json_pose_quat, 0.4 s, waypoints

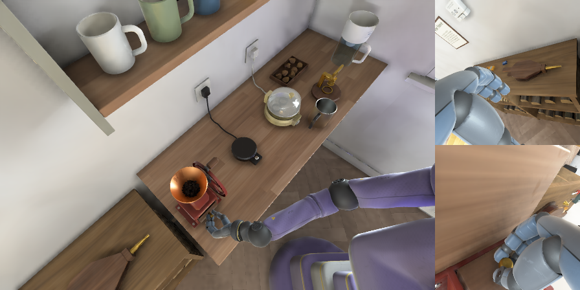R 600 -288 41, 57 -78 -28, 63 62 -46, 5, tips 16 27 105, 26 47 106, 7 47 106. L 530 -29 353, 0 0 -100, -100 0 0, 83, tips 17 11 104, 26 -92 107, 7 -92 107. Camera 537 -139 857, 4 -48 -88, -100 2 -5
{"right": {"position": [0.600, -0.288, 0.041], "rotation": [0.451, 0.173, 0.780, -0.398], "gripper": 0.005, "thumb": [0.016, 0.027, 0.105], "index": [0.026, 0.047, 0.106], "middle": [0.007, 0.047, 0.106]}, "left": {"position": [0.530, -0.029, 0.353], "rotation": [0.000, 0.707, -0.707, -0.002], "gripper": 0.083, "thumb": [0.017, 0.011, 0.104], "index": [0.026, -0.092, 0.107], "middle": [0.007, -0.092, 0.107]}}

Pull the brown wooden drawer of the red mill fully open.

{"right": {"position": [0.562, -0.248, 0.042], "rotation": [0.452, 0.174, 0.779, -0.397], "gripper": 0.000, "thumb": [0.022, 0.060, 0.087], "index": [0.026, 0.024, 0.091], "middle": [0.007, 0.034, 0.099]}, "left": {"position": [0.529, -0.029, 0.353], "rotation": [0.000, 0.707, -0.707, -0.001]}}
